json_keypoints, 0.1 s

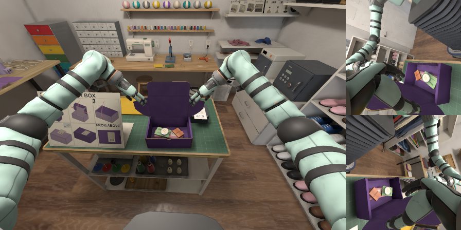R 559 -95 257, 29 18 -94, -52 86 0, 66, tips 12 0 104, 18 78 106, 3 79 105. L 544 193 258, 31 -15 -94, 43 90 0, 66, tips 13 0 105, 17 -78 105, 4 -79 106. Base. Head 3 41. Camera 102 5 601, 72 4 -69, 5 -100 0
{"right": {"points": [523.7, -117.0, 370.1, 581.1, -132.3, 257.3, 536.5, -58.6, 257.5], "thumb": [12.2, -0.2, 104.5], "index": [17.8, 78.3, 105.5], "middle": [3.3, 78.7, 105.4]}, "left": {"points": [506.3, 211.5, 370.3, 562.0, 232.3, 257.6, 525.1, 154.7, 257.8], "thumb": [12.6, 0.1, 104.6], "index": [17.4, -78.3, 105.0], "middle": [3.5, -78.5, 105.6]}, "base": [0.0, 0.0, 0.000], "head": [0.050, 0.712]}

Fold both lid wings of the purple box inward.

{"right": {"points": [562.4, -113.6, 364.4, 619.9, -128.9, 251.7, 575.6, -55.5, 251.7], "thumb": [12.3, 0.6, 104.4], "index": [17.8, 78.0, 105.4], "middle": [3.4, 78.9, 105.4]}, "left": {"points": [543.1, 211.3, 364.6, 598.6, 232.8, 251.8, 562.2, 154.5, 252.0], "thumb": [12.6, 0.2, 104.6], "middle": [3.5, -78.7, 105.6]}, "base": [0.0, -0.2, 0.000]}
